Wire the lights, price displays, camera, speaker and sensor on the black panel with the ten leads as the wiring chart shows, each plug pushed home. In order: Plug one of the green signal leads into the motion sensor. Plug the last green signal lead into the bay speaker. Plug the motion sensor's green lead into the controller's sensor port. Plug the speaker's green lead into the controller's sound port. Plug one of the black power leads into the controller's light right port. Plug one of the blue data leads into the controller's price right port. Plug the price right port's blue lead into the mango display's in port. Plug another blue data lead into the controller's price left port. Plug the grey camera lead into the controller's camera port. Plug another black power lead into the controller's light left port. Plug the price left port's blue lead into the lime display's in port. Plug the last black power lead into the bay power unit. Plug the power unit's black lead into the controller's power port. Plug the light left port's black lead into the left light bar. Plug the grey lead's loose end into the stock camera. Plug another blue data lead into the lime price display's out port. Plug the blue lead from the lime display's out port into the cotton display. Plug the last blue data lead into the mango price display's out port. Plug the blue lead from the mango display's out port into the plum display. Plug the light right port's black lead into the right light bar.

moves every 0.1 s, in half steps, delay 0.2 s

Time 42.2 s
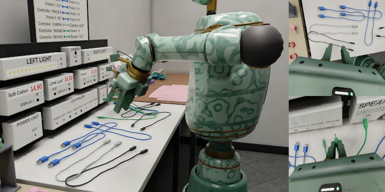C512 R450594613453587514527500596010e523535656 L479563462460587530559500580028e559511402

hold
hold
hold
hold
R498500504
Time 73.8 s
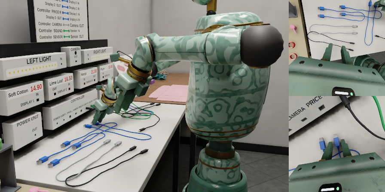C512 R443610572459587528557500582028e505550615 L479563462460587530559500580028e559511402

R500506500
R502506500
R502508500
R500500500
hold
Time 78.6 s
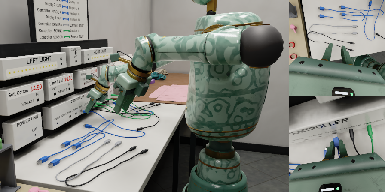C512 R431598579452586515530500595015e505544624 L479563462460587530559500580028e559511402

R487500505
R485502507
R485502507
R483502506
R479502508
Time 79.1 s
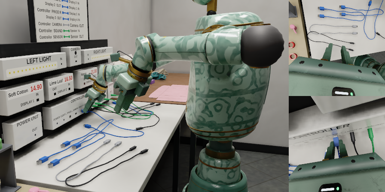C512 R429598580452587514530501595015e504543623 L479563462460587530559500580028e559511402

R479502508
R479502510
R473502511
R496504502500500500500
R496502502502500504500
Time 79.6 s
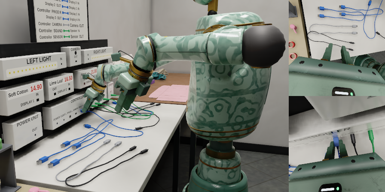C512 R428598580453587514530501595015e504543622 L480563462460587530560500580028e559511402

hold
hold
hold
hold
R498500500500500500500
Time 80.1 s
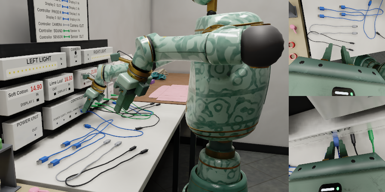C512 R428598580453587515530500595015e504543622 L479563462460587530559500580028e559511402

hold
hold
hold
hold
R500500500500500500500
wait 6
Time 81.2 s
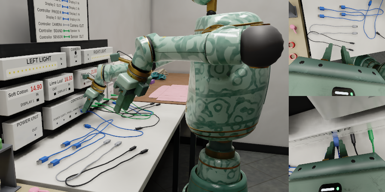C512 R428598580453587515530500595015e504543622 L479563462460587530559500580028e559511402

hold
R500500500500500500513
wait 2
R502498500
R504494500
R508476501500500504500
R516458498500502504500
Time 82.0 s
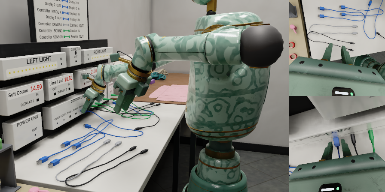C512 R428598580453587515530500595028e504543622 L479563462460587530559500580028e559511402

R525448486500512504500
R529452475502524504500
R524474460502532504500
R514500453502534502500
R507526450500534498500e485504422
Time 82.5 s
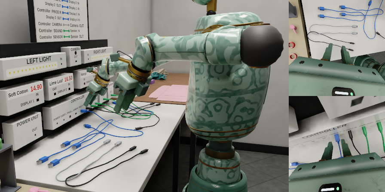C512 R432588577452585519538501592028e503541623 L479563462460587530559500580028e559511402

R502544454498532498500e492506419
R497552464498528498500
R496556474496526498500
R496552484496520498500
R499544492498512498500
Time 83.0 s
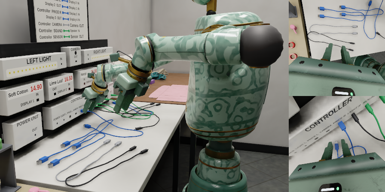C512 R434597565462586534566499575028e501544599 L479563462460587530559500580028e559511402

R500526498498506500500
hold
hold
hold
R502502498
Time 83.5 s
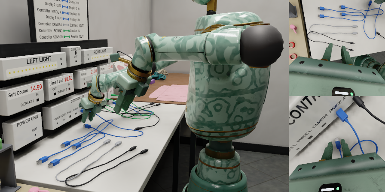C512 R434605563466587536572500569028e501545595 L479563462460587530560500580028e559511402

R504504496500498500500
R507506495500496500500
R507508495500494500500
R506508497
R506508497500496500500
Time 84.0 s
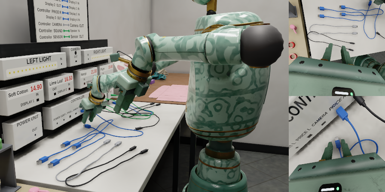C512 R434606563465587535571500571028e502546595 L479563462460587530559500580028e559511402

R506508497
R504510498
R500510500
R500510500
R500508500
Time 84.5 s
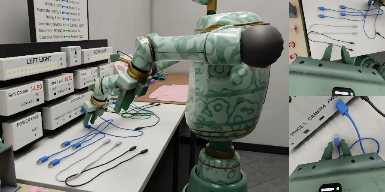C512 R435609562464587534569500573028e502547595 L479563462460587530559500580028e559511402

R502506500
R502506500
R500506500
R500506500
R500506500500498500500
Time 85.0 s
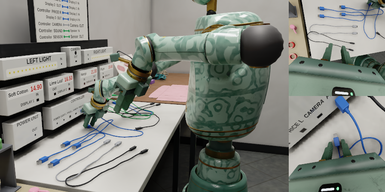C512 R436611562464587534569500572028e503548594 L479563462460587530559500580028e559511402

R500508500
R500500500500500500500
hold
hold
hold
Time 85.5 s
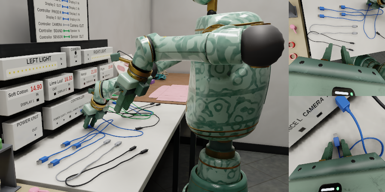C512 R435612562464587534568500573028e503548594 L479563462460587530559500580028e559511402

hold
hold
R500500500500500500472
hold
hold
hold
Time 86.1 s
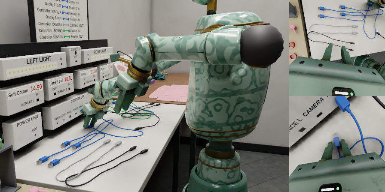C512 R435612562464587534569500573019e503548594 L479563462460587530560500580028e559511402

R502496500
R502482502
R500466502500500502500
R500452502
R502448500
R502464500
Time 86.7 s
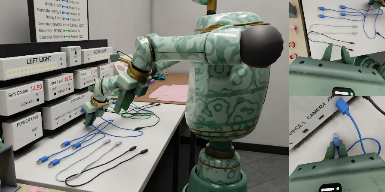C512 R435608562463587534568500573015e503548596 L479563462460587530560500580028e559511402

hold
hold
hold
hold
R516470498500498500500
R535440495500494500500e495490532
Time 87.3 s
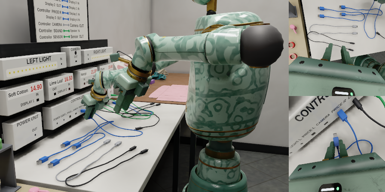C512 R435601562463586534568500573015e502546597 L479563462460587530559500580028e559511402

R548422505502490500500e493484550
R550418519502484500500
R547418539502478500500
R537426556504474500500
R518434568504470498500
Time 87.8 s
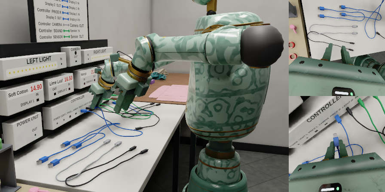C512 R444586562460586531562501579015e501543607 L479563462460587530560500580028e559511402

R497442572502468498500
R474456566500470496500
R456470556500476496500
R452484544500484496500
R459496534500490498500
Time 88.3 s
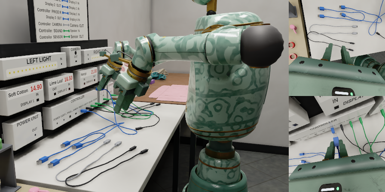C512 R446570579453586519538500592015e504539629 L479563462460587530560500580028e559511402

R476500520
hold
hold
hold
R500500500
